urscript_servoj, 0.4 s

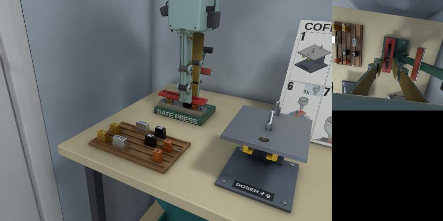R joints 49 56 80 0 45 130, 628 -694 79, -1 1 -100, 1 -100 -1, 33. Torso joints 153. Camera 354 -97 324, 45 -79 -42, -86 -51 2
servoj([0.8600, 0.9792, 1.3991, 0.0019, 0.7807, 2.2688])
rq_move(208)
set_torso([0.153])

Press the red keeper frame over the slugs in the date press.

servoj([0.8590, 0.9776, 1.4085, 0.0012, 0.7624, 2.2707])
rq_move(254)
